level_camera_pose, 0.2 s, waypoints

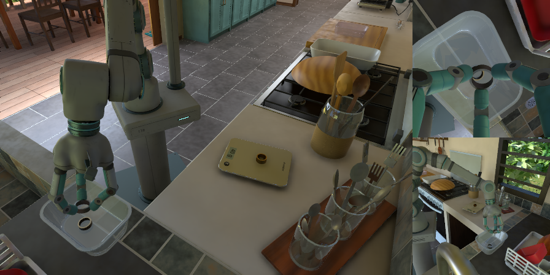R -280 512 377, -18 94 -28, -98 -17 7, 30, tips 0 -24 178, 23 13 178, -21 12 179. Camera 640, 1 64 77, 100 -1 0
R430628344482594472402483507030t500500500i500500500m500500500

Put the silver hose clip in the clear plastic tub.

R430628344482594472402483507015t500507497i490494495m511495495
